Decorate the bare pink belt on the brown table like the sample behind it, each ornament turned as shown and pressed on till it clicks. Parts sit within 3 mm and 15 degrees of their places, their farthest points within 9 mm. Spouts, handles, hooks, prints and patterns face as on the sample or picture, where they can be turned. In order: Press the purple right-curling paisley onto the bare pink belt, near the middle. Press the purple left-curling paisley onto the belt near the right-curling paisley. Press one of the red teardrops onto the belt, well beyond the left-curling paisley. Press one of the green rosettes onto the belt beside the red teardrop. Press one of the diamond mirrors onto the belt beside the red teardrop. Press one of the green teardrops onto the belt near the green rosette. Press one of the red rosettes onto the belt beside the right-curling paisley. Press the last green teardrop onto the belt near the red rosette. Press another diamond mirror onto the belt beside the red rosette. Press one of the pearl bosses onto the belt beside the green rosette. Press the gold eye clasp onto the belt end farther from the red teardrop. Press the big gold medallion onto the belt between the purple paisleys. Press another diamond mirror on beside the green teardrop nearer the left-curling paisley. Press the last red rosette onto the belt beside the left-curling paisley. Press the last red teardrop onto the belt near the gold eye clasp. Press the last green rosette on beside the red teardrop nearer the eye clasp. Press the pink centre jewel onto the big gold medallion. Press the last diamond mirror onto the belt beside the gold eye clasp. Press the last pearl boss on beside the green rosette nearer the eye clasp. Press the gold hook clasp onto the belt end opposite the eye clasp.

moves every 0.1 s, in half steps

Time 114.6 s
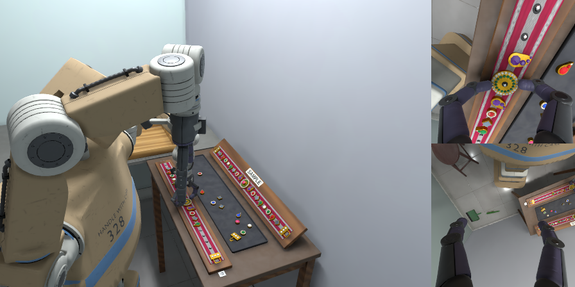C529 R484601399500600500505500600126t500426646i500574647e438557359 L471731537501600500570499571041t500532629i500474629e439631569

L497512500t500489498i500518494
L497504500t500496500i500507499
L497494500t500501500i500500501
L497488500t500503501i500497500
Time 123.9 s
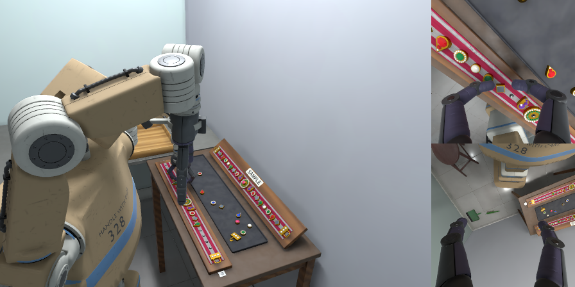C529 R484601399500600500505500600126t500426646i500574647e438557358 L465727568500600500594500465027t500522629i500479629e419630570

L561490592500478500500
L568496600502476501500i500499501
L566502595503478500500
L556508585503482500500
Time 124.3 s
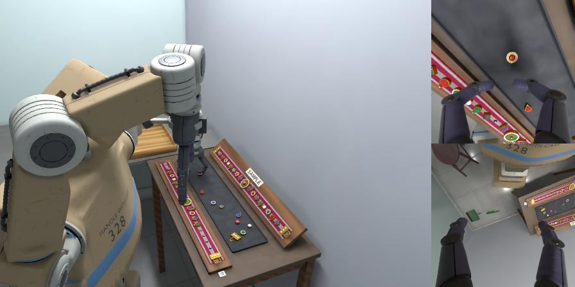C529 R485601399500600500505500600126t500426646i500574647e438557358 L480727590500600499598500481029t500523630i500477631e435630569

L540516561503486500500
L521522534503492500500
L508522509
L498518496
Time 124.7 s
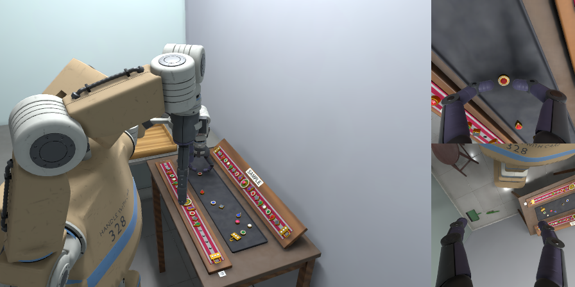C529 R484601399500600500505500600126t500426646i500574647e438557358 L484732597500600500599500486029t500523630i500477631e448634566

L497510492
hold
hold
hold
L497502497t500494500i500505500
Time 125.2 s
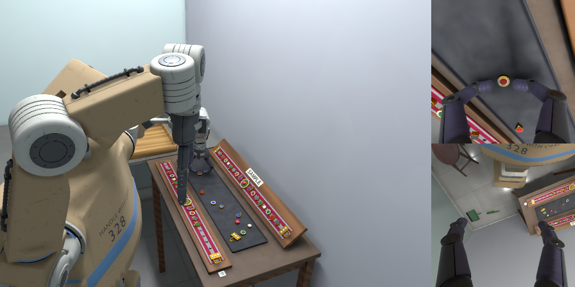C529 R484601399500600500505500600126t500426646i500574647e438557358 L484733596500600500599500486029t500523630i500477631e448634566

L497506497
Li500505500
L497498497i500505500
Lt500498500i500505500
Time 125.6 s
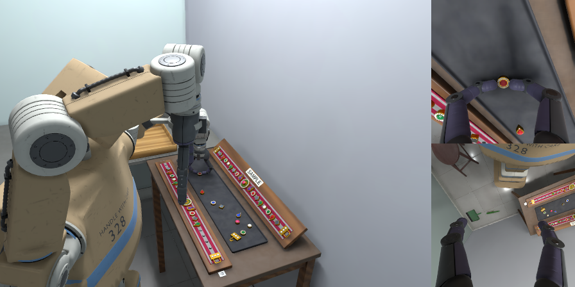C529 R484601399500600500505500600126t500426646i500574647e438557358 L484735596500600500599500486017t500518630i500483631e448635566

Lt500503500i500501500
Lt500499499i500505498
L498494499
L498484499t500496498i500506497
L497472495
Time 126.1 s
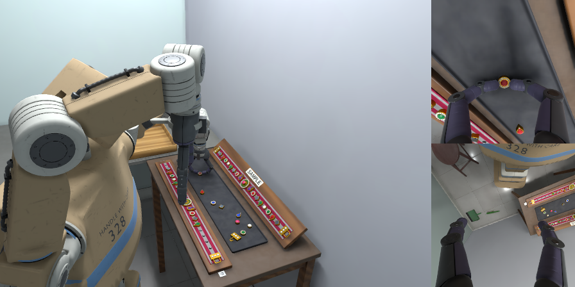C529 R484601399500600500505500600126t500426646i500574647e438557358 L484734596500600500599500486016t500518630i500486630e448634566

L492464485t500495498i500506497
L485460471500498500500i500507497
L468466442500496500500t500494498i500508497
L453474410500494500500t500494497i500509496
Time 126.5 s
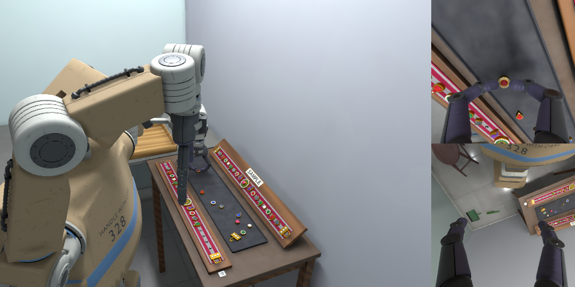C529 R484601399500600500505500600126t500426646i500574647e438557358 L481727590500600500599500488016t500518630i500486630e438631569

L441486387500492500500t500493497i500510495
Re506502505 L439494374497490500500t500492496i500512494e428504504
L439498377497490500500
L447500392497492500500t500491495i500513493
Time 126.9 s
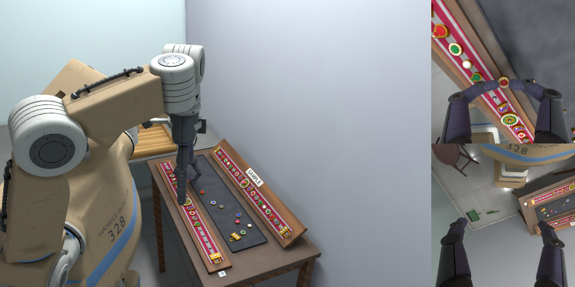C529 R484601399500600500505500600126t500426646i500574647e438557358 L470725567501600501600499494015t500518630i500485631e423631570

L458504422i500514492
L476506454499496502500t500490495i500515492
L487504478i500516491
L494502492t500489494
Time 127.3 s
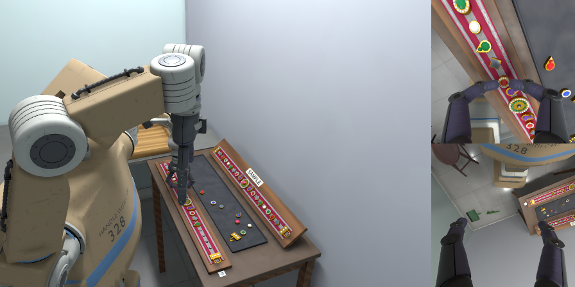C529 R484601399500600500505500600126t500426646i500574647e438557358 L464727556500600501600500497015t500518630i500486631e420630570

L497500497497500500500t500490494i500515491
Li500514492
hold
Lt500491495i500513493
L498498499
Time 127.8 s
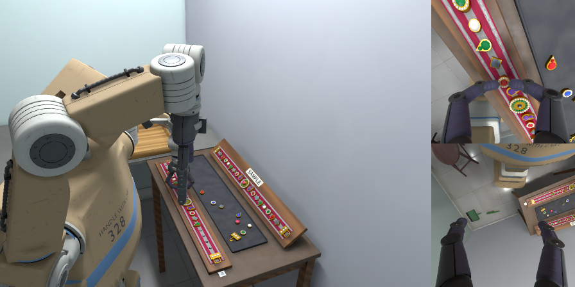C529 R484601399500600500505500600126t500426646i500574647e438557358 L464727556500600500600500497015t500518631i500486631e420630570

L498502499
L500508497
L500510497
L498508499
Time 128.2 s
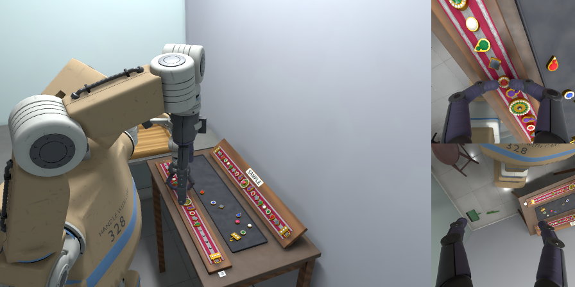C529 R484601399500600500505500600126t500426646i500574647e438557358 L464729555500600500600500497015t500518631i500486631e421631570

L496508499
L497508497
L498512499
L498518499
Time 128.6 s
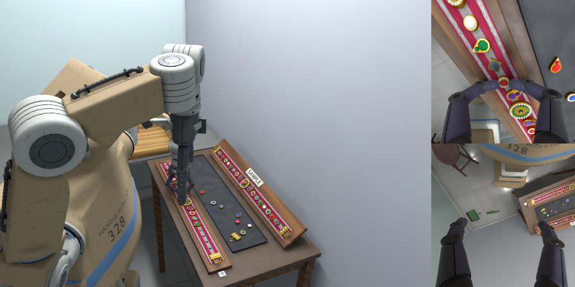C529 R484601399500600500505500600126t500426646i500574647e438557358 L464731556500600500600500497016t500518630i500485630e422631570

Lt500490495i500515493
L496514499t500488494i500520490
Lt500484492i500525486
Lt500483492i500526485
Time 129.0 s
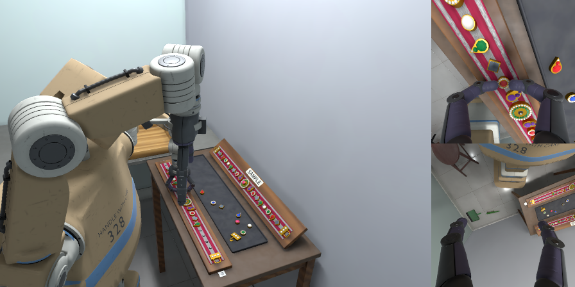C529 R484601399500600500505500600126t500426646i500574647e439557359 L464731556500600500600500497016t500517628i500484629e423631570

Lt500487494i500521490
L497504497t500496498i500508497
L498494499t500501500i500500501
L498488499t500503500i500497500
L501482498t500504500
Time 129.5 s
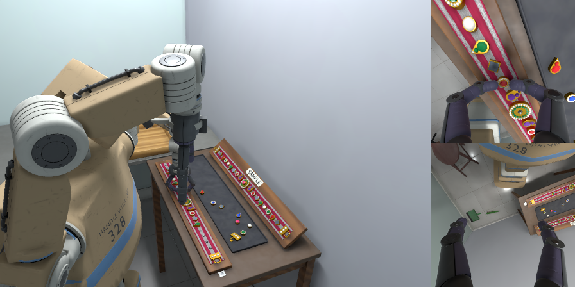C529 R485601400500600500505500600126t500426646i500574647e439557359 L464730556500600500600500497019t500519628i500484629e422631570

L507478498500496500500t500503500
L520476501500488500500t500501501i500497501
L547480506501474498500t500501501i500497501
L573486513501462498500
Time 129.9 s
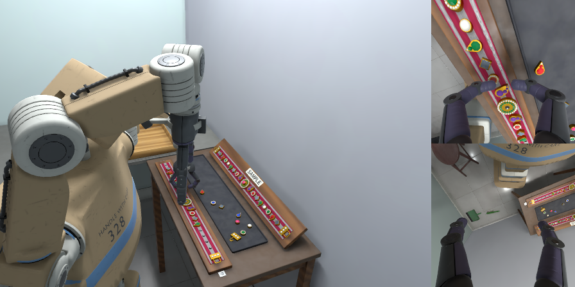C529 R484601399500600500505500600126t500426646i500574647e438557358 L471727557500600500600500509024t500521629i500480630e425630570

L585496514500454500500i500498501
L582506515500456500500
L560514509500466500500
L536520504501480498500
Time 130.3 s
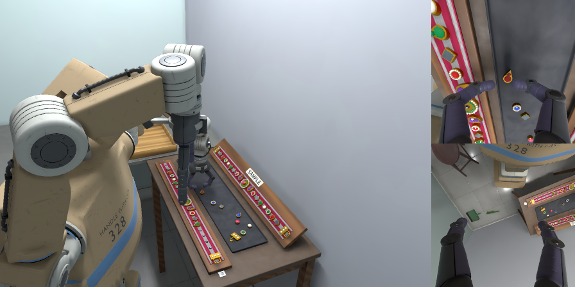C529 R485601399500600500505500600126t500426646i500574647e438557358 L486729560500600499593501536026t500522630i500479631e441631568

L513520498501492498500
L504516493
hold
hold
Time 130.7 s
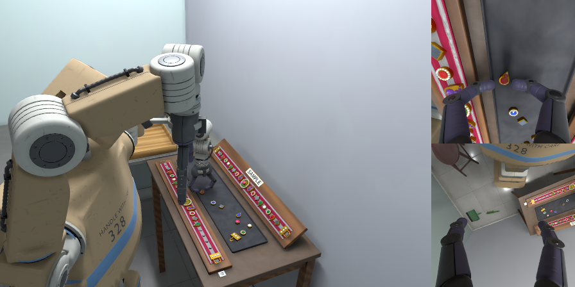C529 R484601399500600500505500600126t500426646i500574647e438557358 L488732559500600500593500538026t500522630i500479631e444632567

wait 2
L498498499t500494500i500505500
hold
Li500505500
Lt500497501i500504500
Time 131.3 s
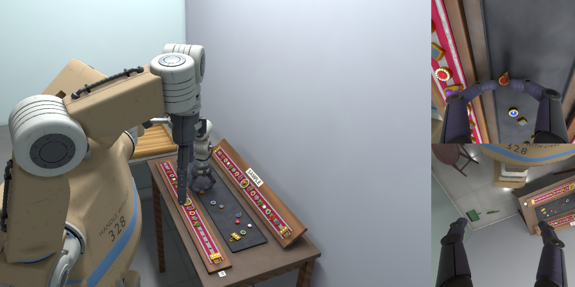C529 R484601399500600500505500600126t500426646i500574647e438557358 L488733559500600500593500538016t500516629i500483631e444632567

Lt500499499i500506497
Lt500499500i500501500
Lt500498498i500507497
Lt500501501i500499501
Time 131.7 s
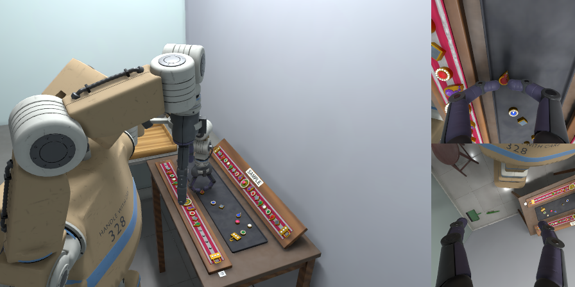C529 R484601399500600500505500600126t500426646i500574647e438557358 L488732559500600500593500538011t500515629i500487629e444632567

L498498499t500500501
L498502499
L497504497i500498501
L497502497
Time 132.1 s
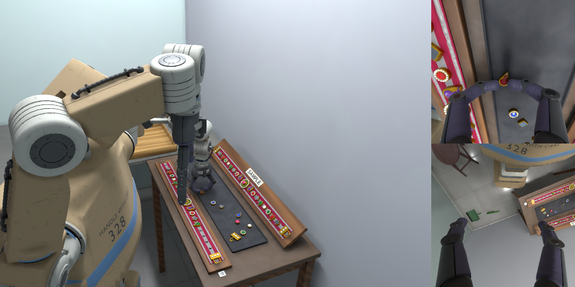C529 R484601399500600500505500600126t500426646i500574647e438557358 L488733559500600500593500538012t500515630i500486630e444632567

L500500500
L503500500
L509498502
L515498505
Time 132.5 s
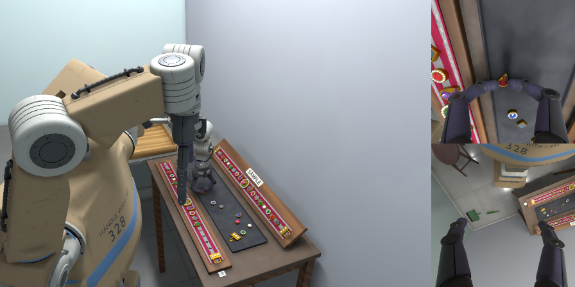C529 R484601399500600500505500600126t500426646i500574647e438557358 L489734560500600500593500538012t500515630i500486630e445632567

L515498505
L510498503e517494496
L506494502
L503488500
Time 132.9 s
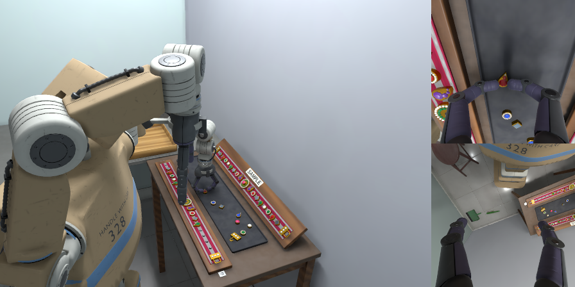C529 R484601399500600500505500600126t500426646i500574647e438557358 L492734561500600500593500538013t500515630i500486630e448631566

L498488499
L497490497
hold
hold
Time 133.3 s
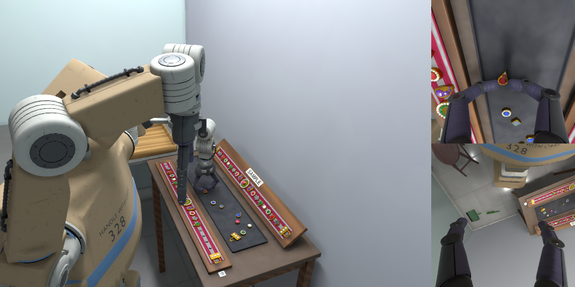C529 R484601399500600500505500600126t500426646i500574647e438557358 L492733561500600500593500538013t500515630i500486630e448631566

hold
L498494499500506500500t500507500i500493500
L496492499500514500500
L496494499500528500500
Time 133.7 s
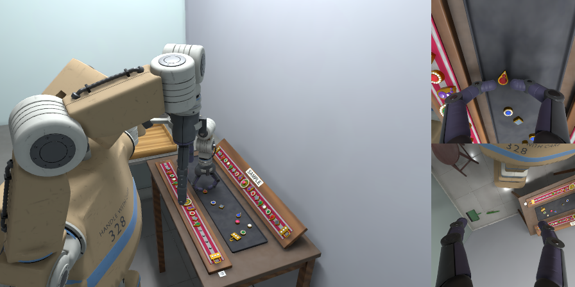C529 R484601399500600500505500600126t500426646i500574647e438557358 L491732561500600500595500531024t500521630i500480630e447631567

L496496499500536500500
L496500499502530501500
L496502499503520500500
L497502497501512498500
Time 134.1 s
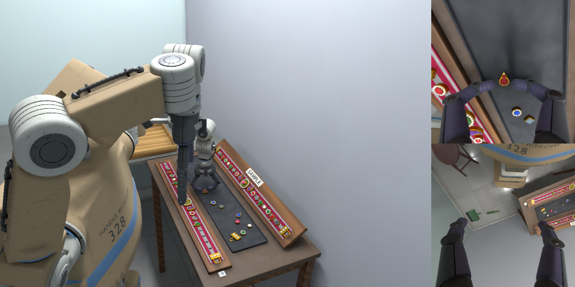C529 R484601399500600500505500600126t500426646i500574647e438557358 L491733561500600501599500512027t500522630i500479630e448631566

hold
L497498497
hold
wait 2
L500502497t500493500i500505500
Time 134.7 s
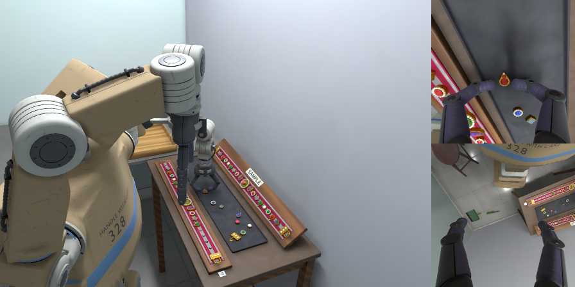C529 R484601399500600500505500600126t500426646i500574647e438557358 L491733561500600500599500511026t500522630i500479630e447631567

L500506497500498500500
L498506499
L498500499t500497500i500505500
Li500505500
Lt500503500i500501500
